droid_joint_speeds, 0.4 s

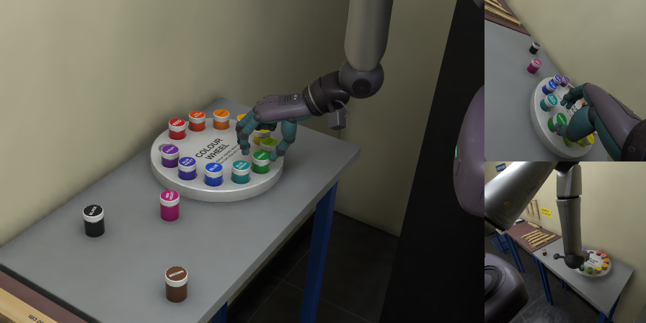R joints 19 59 -5 120 -37 -54 0, 496 -78 934, 27 1 -96, 93 27 26, 37, tips 15 21 124, 24 73 125, 6 73 125, -10 41 58, -21 40 52. Torso joints 860. Camera 165 907 1612, 29 -78 -56, -92 -38 5

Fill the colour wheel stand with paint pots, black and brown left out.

[-0.39, -0.03, 0.22, -0.13, 0.49, 0.19, -0.03, 0.48, 0.000, -0.008, 0.000, 0.000, 0.008, 0.000, 0.000, 0.008, 0.000, 0.000, 0.000, 0.007, -0.001, 0.001, 0.009, 0.000]
